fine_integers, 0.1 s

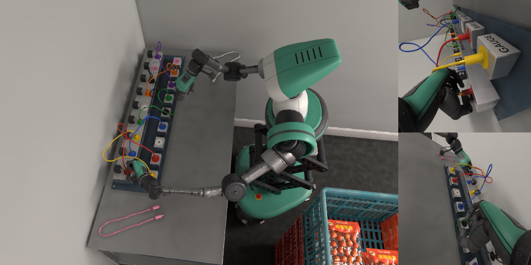R 536 -72 171, 5 -5 -100, 67 74 0, 11, tips 17 29 107, 17 66 107, 6 44 74, -10 40 66, -21 39 59. L 775 299 79, 88 -7 -47, 3 99 -10, 12, tips 18 -28 106, 17 -66 108, 6 -44 74, -10 -41 65, -21 -39 59. Base. Camera 368 874 1412, 6 -51 -86, -100 -8 -2
53554,-7245,17120,11096,28740,-405,1124,1705,2864,10654,1740,6588,10748,648,4389,7389,-968,4049,6609,-2105,3868,5925,77474,29855,7877,-270,20645,-1194,1182,1758,-2803,10649,1736,-6606,10761,575,-4363,7441,-984,-4097,6522,-2109,-3893,5932,0,0,0

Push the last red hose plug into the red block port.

53307,-9943,18074,12699,28366,-167,1157,1708,2858,10655,1734,6554,10727,646,4393,7403,-971,4054,6624,-2078,3866,5919,73287,30351,9653,-612,21139,-1097,1164,1768,-2815,10646,1681,-6625,10820,560,-4396,7473,-984,-3994,6597,-2078,-3905,5975,-11,2,-1
